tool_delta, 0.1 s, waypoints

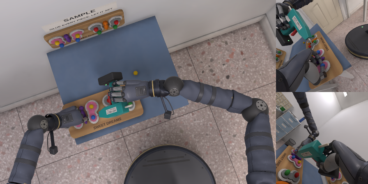R -87 1220 161, -72 69 7, -68 -69 -24, 22, tips 16 26 125, 21 64 125, 4 63 125, -12 61 122, -28 60 109. L -252 1362 72, 0 100 0, -94 0 -33, 2, tips 18 -34 106, 18 -58 108, 7 -45 63, -10 -43 56, -22 -42 51. Base. Camera 2164, 0 99 14, 100 0 0

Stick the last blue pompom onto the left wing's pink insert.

R500500499499500500486t500534487i499484494m501492497r501495498l501499500 L500500500500500500508t500506501i500494500m500500500r500500500l501501500 B500500500
